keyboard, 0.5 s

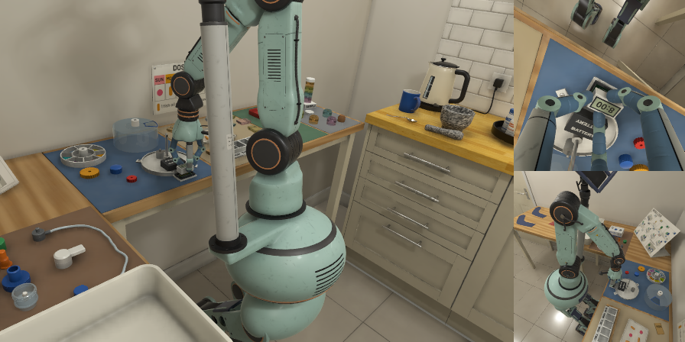R -159 543 1032, 0 100 0, -71 0 -70, 23, tips 0 -18 145, 18 10 145, -18 10 145. Base. Camera 582, 4 47 88, 100 -10 0

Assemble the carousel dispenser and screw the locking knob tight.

> a1 f6 j1 x15
